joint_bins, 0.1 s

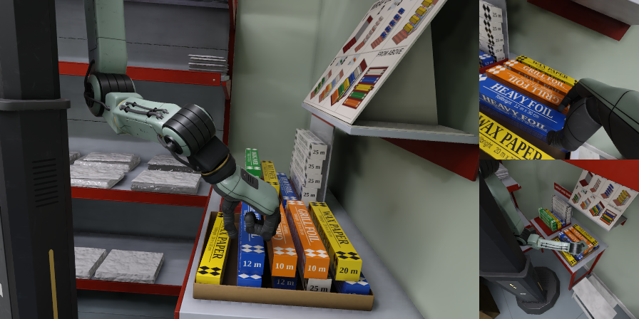R joints 101 1 91 37 -77 -46, 144 -432 894, 20 16 -97, 61 -79 0, 32, tips 19 21 148, 20 91 150, 8 52 89, -13 49 79. Torso joints 827. Base. Camera -382 -790 1210, 77 59 -25, 62 -78 7

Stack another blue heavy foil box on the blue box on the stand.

128 126 128 129 131 129 73 128 128 128 128 128 128 128 128 128 128 129 129 128 128 128 128
